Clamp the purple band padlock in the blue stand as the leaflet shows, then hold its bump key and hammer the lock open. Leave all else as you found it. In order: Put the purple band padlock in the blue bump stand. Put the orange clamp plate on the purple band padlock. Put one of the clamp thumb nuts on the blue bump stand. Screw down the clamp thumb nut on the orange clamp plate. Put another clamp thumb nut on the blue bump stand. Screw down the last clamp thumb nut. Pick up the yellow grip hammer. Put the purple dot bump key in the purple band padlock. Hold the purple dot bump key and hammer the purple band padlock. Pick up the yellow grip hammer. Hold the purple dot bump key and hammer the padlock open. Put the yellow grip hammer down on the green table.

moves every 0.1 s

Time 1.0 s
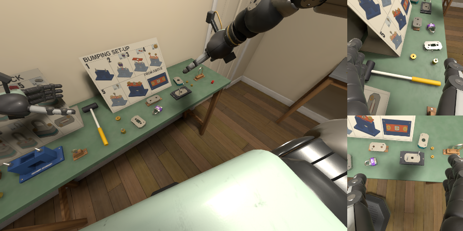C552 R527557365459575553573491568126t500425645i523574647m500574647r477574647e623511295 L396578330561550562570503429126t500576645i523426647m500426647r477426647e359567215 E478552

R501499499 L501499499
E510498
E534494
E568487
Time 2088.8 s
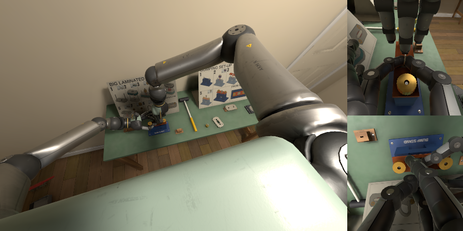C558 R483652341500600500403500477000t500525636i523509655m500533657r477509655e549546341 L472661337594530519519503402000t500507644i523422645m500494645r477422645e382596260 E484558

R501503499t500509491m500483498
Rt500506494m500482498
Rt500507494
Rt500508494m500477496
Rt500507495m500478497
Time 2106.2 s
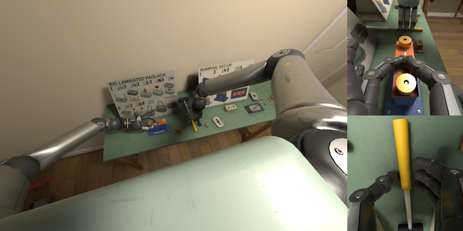C558 R535681351499600504403500474027t500477645i523522646m500522646r477522647e590559334 L472661337593531520520503402000t500507644i523422645m500494646r477422645e381596259 E484558

R500506499t500499500m500499500e499510499
hold
R501501499
hold
Ri500500501
Rt500504500i500498500m500497500r500496500
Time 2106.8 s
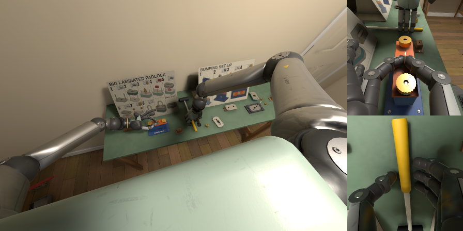C558 R535682352499600504403500474027t500477645i523521646m500522646r477522647e591561334 L472661337593531520520503402000t500507644i523422645m500494646r477422645e381596259 E484558

Rt500505500i500496500m500496500r500495500
Rt500505500m500496500r500495500
Rt500505500i500496500m500496500r500495500
Rt500505500i500496500m500496500r500495500
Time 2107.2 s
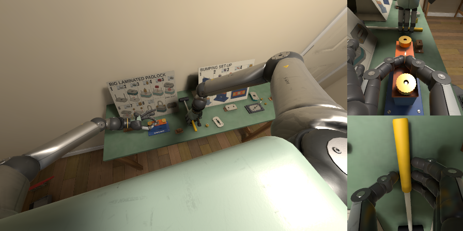C558 R535682352499600504403500474019t500480645i523518646m500517646r477517647e591561334 L472661337593531520520503402000t500507644i523422645m500494646r477422645e381596259 E484558

Rt500506500i500496501m500496501r500495500
Rt500506500i500496501m500496501r500499500
Rt500501499i500495500m500495500
Ri500494500m500499499
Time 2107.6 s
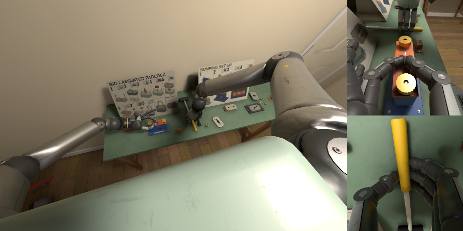C558 R535682352499600504403500474015t500482646i523515647m500514648r477515647e591560334 L472661337593531520520503402000t500507644i523422645m500494646r477422645e381596259 E484558

Rt500507498i500497499m500496499r500496499
R501502499t500517494i500495498m500493497r500492497
Rt500524489i500491496m500488495r500488495
Rt500526488i500488496m500486495r500487495
Rt500524488i500488495
Rm500486495
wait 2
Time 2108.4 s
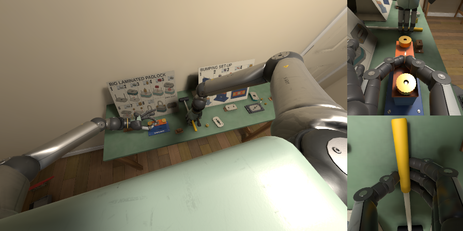C558 R535682352499600504403500474012t500484645i523514646m500513647r477514647e591561334 L472661337593531520520503402000t500507644i523422645m500494646r477422645e381596259 E484558

R501498499499501502500
R502495499498501505500
R503495500498501510500
R504496500498500513500
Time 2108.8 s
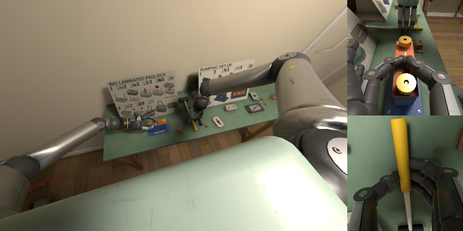C558 R536681351491600502403492476011t500484645i523513646m500514647r477514647e596560331 L472661337593531520520503402000t500507644i523422645m500494646r477422645e381596259 E484558

R505496500497499516500
R505496500497500518500
R506496501497500519500
R506496501496499519500
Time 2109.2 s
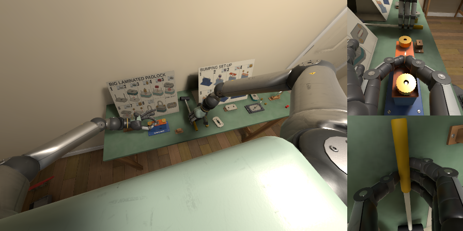C558 R537680352466594497409466476011t500484645i523514646m500514647r477514647e609561323 L472661337593531520520503402000t500507644i523422645m500494646r477422645e381596259 E484558

R507495501496499519500t500523489i500488496m500486494r500486494
R507496501495499520500
R507495501495500520500
R507494501494500519500
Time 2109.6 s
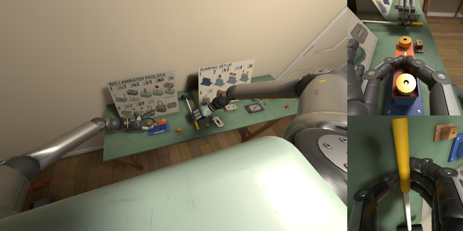C558 R539678353440580490423440479011t500484645i523514646m500513647r477514647e616564316 L472661337593531520520503402000t500507644i523422645m500494646r477422645e381596259 E484558

R507493501493500518500
R507493502493500518500
R506492501492500518500
R506492500492500518500
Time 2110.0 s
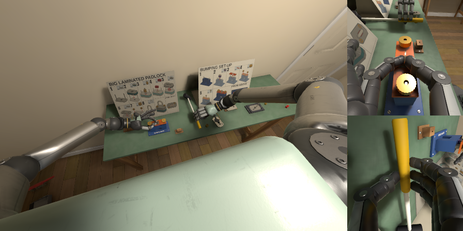C558 R542675353422559481442419487011t500484645i523514647m500513647r477514647e616570315 L472661337593531520520503402000t500507644i523422645m500494646r477422645e381596259 E484558

R506491501491501518500
R506489501490501517500
R505488501490501517500
R505488501490502516500
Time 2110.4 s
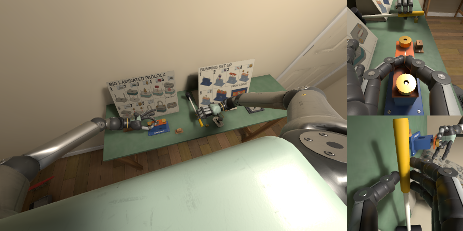C558 R545670354409534476465406501011t500484645i523514647m500513647r477513646e612579313 L472661337593531520520503402000t500507644i523422645m500494646r477422645e381596259 E484558

R505486501490502517500
R506483499491502517500
R505478488495501516500
R505474477499501514500
